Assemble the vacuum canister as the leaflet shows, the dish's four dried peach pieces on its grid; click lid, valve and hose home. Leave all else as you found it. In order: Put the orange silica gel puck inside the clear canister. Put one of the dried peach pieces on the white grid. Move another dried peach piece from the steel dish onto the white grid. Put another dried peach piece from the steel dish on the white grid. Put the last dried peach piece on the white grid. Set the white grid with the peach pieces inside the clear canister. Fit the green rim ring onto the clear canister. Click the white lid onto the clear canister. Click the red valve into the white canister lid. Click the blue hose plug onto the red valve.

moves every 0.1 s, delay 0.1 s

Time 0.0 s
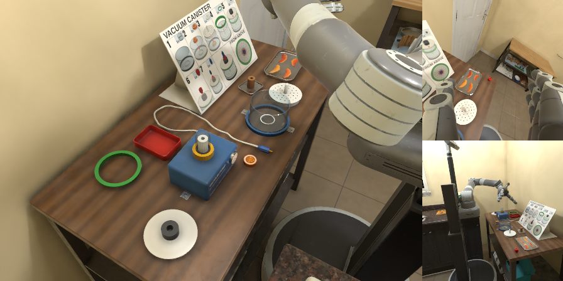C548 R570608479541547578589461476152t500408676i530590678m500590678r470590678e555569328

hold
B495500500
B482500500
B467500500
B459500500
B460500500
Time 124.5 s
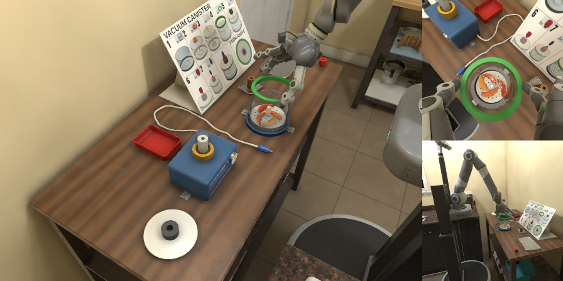C548 R551660450450586488478500598130t500420674i530625656m500574678r470627655e616514422

R501521498e491510516
R501516500
R500511500t500505503m500498500
R500508500t500509504m500496500
R500506500t500514505m500493500
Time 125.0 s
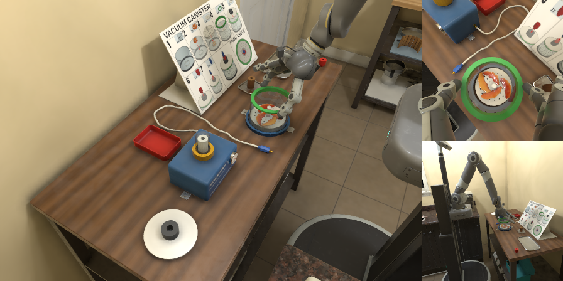C548 R551669449450586488478500598131t500422675i530625656m500577677r470627655e612518429

Rt500517505m500488502
Rt500519504m500484503
Rt500516502m500484503
R500502501
hold
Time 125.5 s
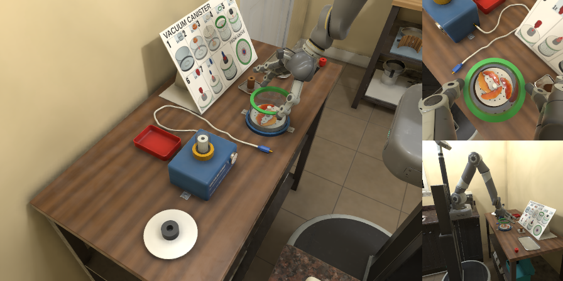C548 R551670449450586488478501598129t500427678i530626656m500580676r470627655e612519430

Rt500498498i500502498m500494501
R500501500t500499500i500501499m500498501
R500503500i500501500m500501500
Rt500500501m500502500
Rt500498501m500503500
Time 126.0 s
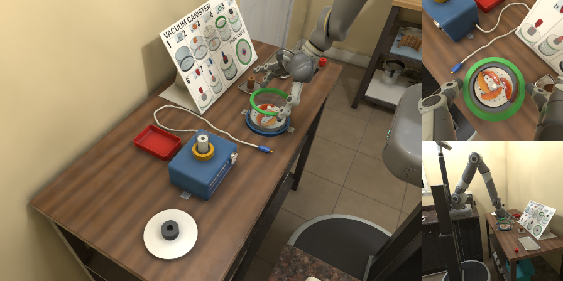C548 R551670449450586488478500598134t500425677i530625656m500582676r470627655e612520431

R500497500t500497501i500500501m500504500
R500494500t500491501m500508501r500499501
R500488500t500491499i500499501m500506501
R500483500t500490498m500502501r500499501
R500479500t500493498m500499501r500499501
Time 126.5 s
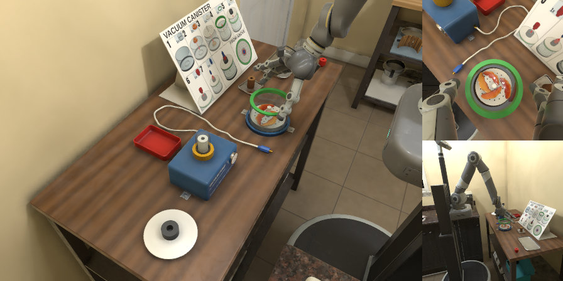C548 R551665449450586489478500598152t500415677i530624658m500590677r470626656e613516426

R500479500
R500486500m500499501
hold
hold
hold
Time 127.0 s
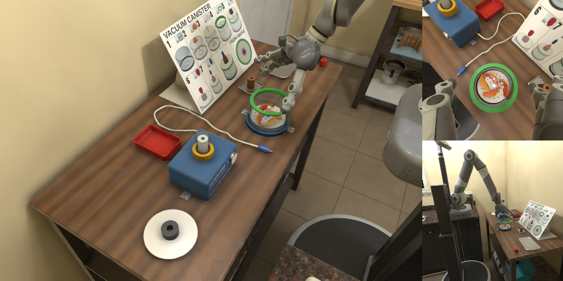C548 R551659449450586489478500598152t500410676i530623659m500589678r470625657e615513420

R491493493t500504500m500496500
R481485486500499501500t500512500m500488500
R473479480500498502500m500489500
R468477478500498502500t500510499m500489499
R465480475500498502500t500507499m500489499
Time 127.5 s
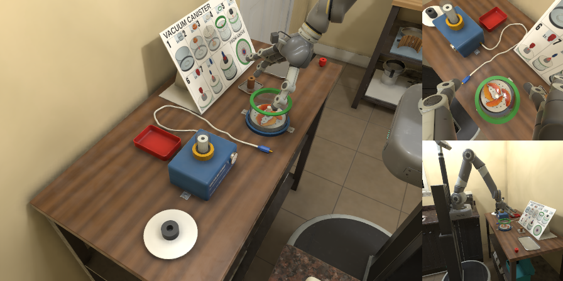C548 R540651442448585488476500597130t500422676i530623659m500576678r470625657e615510412

R464484471500497503500t500506500m500489500
R465488470500497503500t500506500m500488500
R465492469499498503500t500507500m500487500
R465494468499498503500t500508500m500488500
R466496466500498503500t500508500m500488500
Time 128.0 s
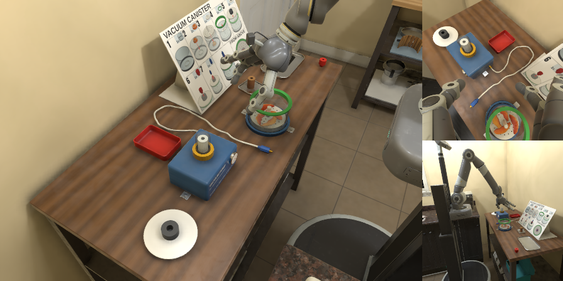C548 R520645425445582484472499596102t500431676i530623659m500556678r470625657e611510407

R467497465500498503500t500509500m500488500
R469497464499498503500t500509500m500488500
R470499463499498503500t500510500m500495500
R471500462500498503500t500510500m500495500
R473501460500497503500t500510500m500496500
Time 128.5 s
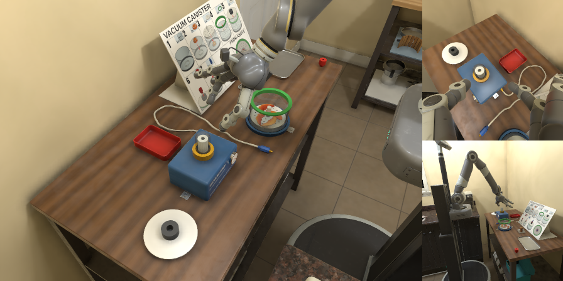C548 R503645404442579482468499595076t500444676i530623659m500543678r470625657e603512406

R475501460500497504500t500510500
R476503460499498504500t500511500
R477505459499498503500t500502499i500501499m500494499r500499501
R479506457499497503500t500509499i500499501m500483497r500494505
R481508457500497503500t500502500i500502498m500498500r500499500
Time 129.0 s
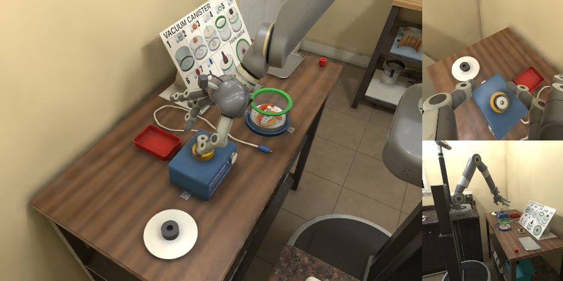C548 R489647381439576477463498593055t500455676i530622660m500534677r470623658e592516400

R483510457500498504500t500503500i500503497m500506501r500501499
R484512457499498504500t500501500
R486517459499498504500i500504496
R487521462499498503500e475517470
R490525466499498503500e476519474
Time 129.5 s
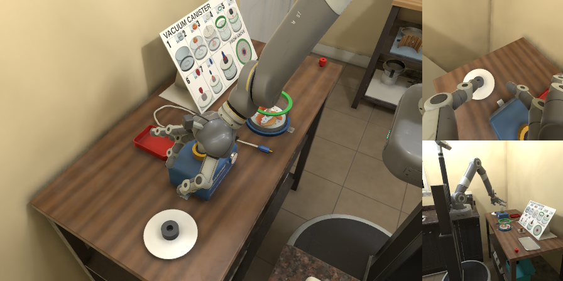C548 R481656358436572473459497591058t500458676i530622660m500539678r470624657e578523383

R492526473500498503500
R494523479500498502500
R496518483499499502500
R499511491
hold
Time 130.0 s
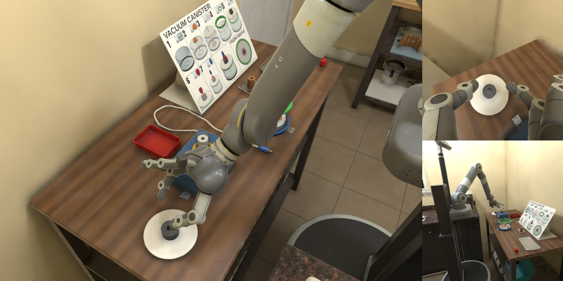C548 R477667346434569471457497590058t500458676i530622660m500539678r470624657e569531373

hold
R500499501
hold
hold
R500511500
R499523500
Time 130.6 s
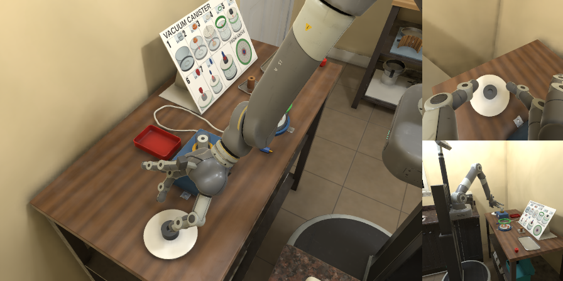C548 R477667347434569471457497590058t500458676i530622660m500539678r470624657e568533372

R498529499
R498529499e482521494
R499526500e484520496
R500521500e488516495
R501516500e492512496
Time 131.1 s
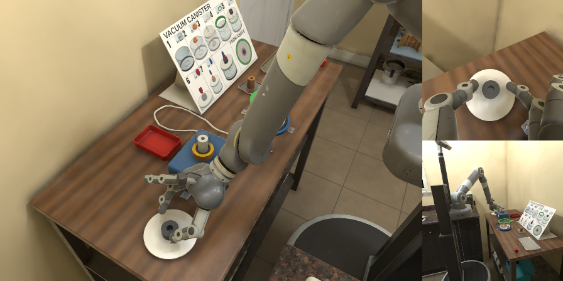C548 R476682346434569471457497590058t500458676i530622660m500539678r470624657e559543369

R500511500e495509497
Re497505498
R500501500
hold
R501500500
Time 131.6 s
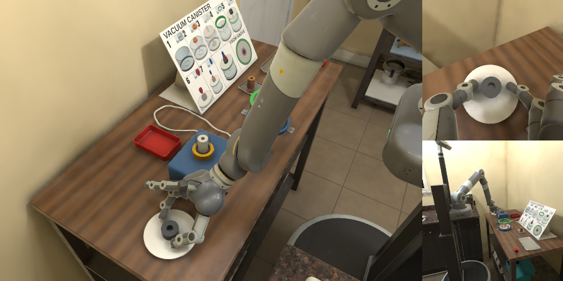C548 R477686346434569471457497590058t500458676i530622660m500539678r470624657e558546368

Rt500504500i500503497m500496500
Rt500512500m500488500
Rt500512500
Rt500504500m500498500
Rt500506498i500502498m500490497r500498502
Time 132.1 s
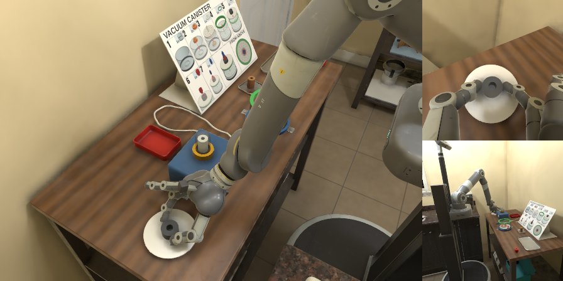C548 R477686346434569471457497590041t500466676i530621660m500531678r470624657e558546368

Rt500515496i500499501m500476492r500493506
Rt500523492i500495504m500464486r500493506
Rt500523492i500493505r500492506
Rt500524492i500492506m500465486r500492506
Ri500492505r500492506
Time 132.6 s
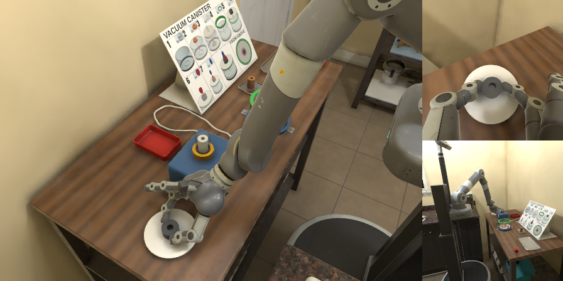C548 R477686346434569471457497590037t500468675i530613666m500528677r470615665e558546368

Ri500492505r500492505
Ri500493505r500492505
Ri500492504r500492505
Ri500496502r500492505
R500498500
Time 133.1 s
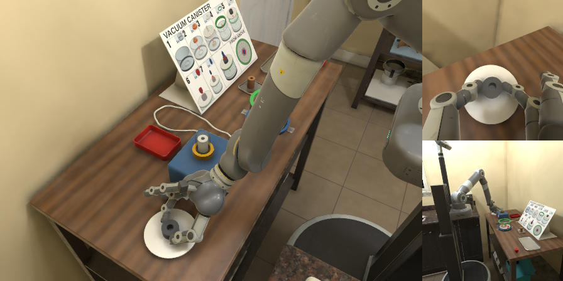C548 R477686346434569471457497590037t500468675i530601674m500528677r470602673e558546368

R500489500i500497501
R500479501
R501467501i500495502
R502459502i500496502e524470512
R506453507e529465518
